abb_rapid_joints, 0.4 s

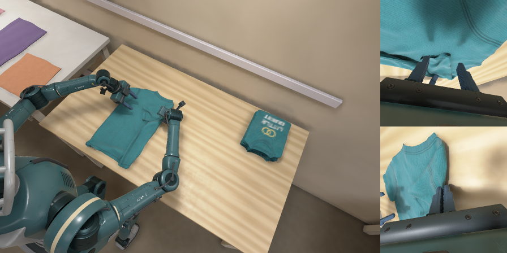R joints 60 23 -58 59 -102 62 19, 640 -108 825, 28 50 -82, 13 -87 -48, 4. L joints 71 25 -72 70 -97 67 141, 600 68 874, 19 -43 -88, 97 22 10, 59. Torso joints 363. Base. Camera 170 -491 1844, 42 20 -89, 49 -87 3
T_ROB_R: MoveAbsJ [60.4,23.3,-58.4,58.9,-102.0,62.0,19.3], vmax, fine, tool0;
T_ROB_R: g_MoveTo 3.6;
T_ROB_L: MoveAbsJ [71.1,25.1,-72.4,70.1,-96.9,67.2,141.3], vmax, fine, tool0;
T_ROB_L: g_MoveTo 59.2;
Set_torso [362.7];
Set_base [0.0,0.0,0.0];

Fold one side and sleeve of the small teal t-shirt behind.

T_ROB_R: MoveAbsJ [60.4,23.4,-58.4,58.9,-102.0,62.0,19.2], vmax, fine, tool0;
T_ROB_R: g_MoveTo 23.6;
T_ROB_L: MoveAbsJ [73.0,24.8,-72.8,66.8,-96.0,69.6,129.0], vmax, fine, tool0;
T_ROB_L: g_MoveTo 50.5;
Set_base [0.1,0.0,0.0];
